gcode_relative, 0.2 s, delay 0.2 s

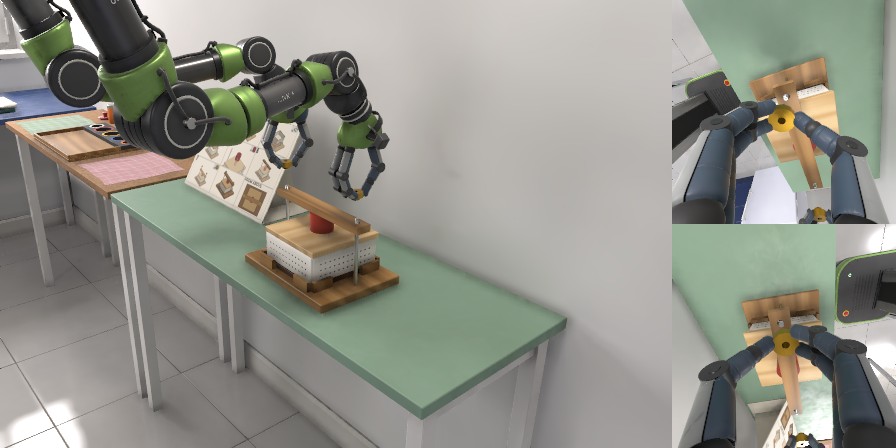R 628 -124 231, -3 0 -100, -100 6 3, 17, tips 0 -18 144, 12 15 145, -12 18 146. L 629 119 231, -3 1 -100, 92 -40 -3, 18, tips 0 18 145, 12 -17 146, -12 -18 145. Base. Camera -99 -971 631, 57 72 -39, 79 -62 1

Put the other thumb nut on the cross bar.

T1 G91 G1 X0.7 Y0.2 Z2.2 A0.0 B0.0 C0.0 S2.8
T2 G91 G1 X0.4 Y0.4 Z2.2 A0.0 B0.0 C0.0 S2.8
